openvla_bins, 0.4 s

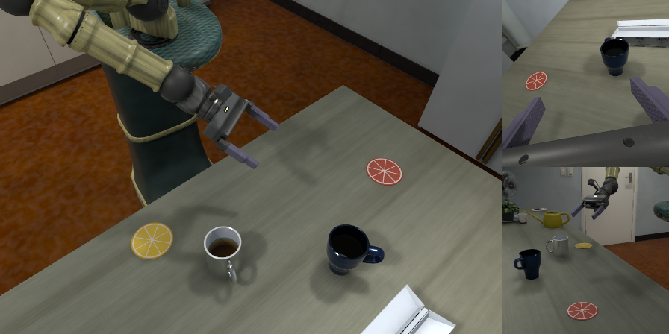R 26 -52 846, 82 55 16, -37 72 -58, 110. Camera 846, 0 -65 -76

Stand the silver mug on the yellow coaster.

91 170 119 138 137 174 255
